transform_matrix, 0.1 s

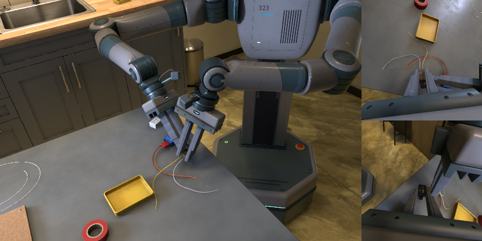R 605 -279 39, 40 50 -77, 91 -29 29, 27. L 652 -269 46, 17 -33 -93, -41 -88 23, 19. Camera 1310 -102 679, -77 -20 -60, -19 98 -8
right matrix: 0.077 0.914 0.399 0.605 0.814 -0.289 0.505 -0.279 0.576 0.285 -0.766 0.039; gripper: 0.027
left matrix: 0.895 -0.410 0.173 0.652 -0.341 -0.882 -0.325 -0.269 0.286 0.232 -0.930 0.046; gripper: 0.019

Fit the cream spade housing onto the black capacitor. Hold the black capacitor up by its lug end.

right matrix: 0.082 0.895 0.439 0.613 0.812 -0.315 0.491 -0.283 0.578 0.316 -0.753 0.043; gripper: 0.000
left matrix: 0.919 -0.368 0.142 0.644 -0.311 -0.897 -0.314 -0.268 0.243 0.245 -0.939 0.043; gripper: 0.000
